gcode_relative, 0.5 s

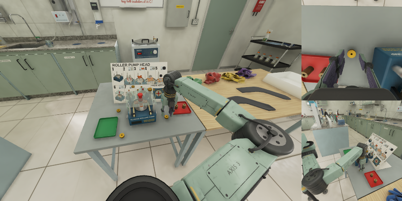R 659 -196 827, 0 0 -100, -2 100 0, 41. Base. Camera 240 -15 1311, 75 -13 -65, -18 -98 0

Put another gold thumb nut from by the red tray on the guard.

G91 G1 X0.1 Y-0.1 Z-11.6 A0.0 B0.0 C0.3 S41.2
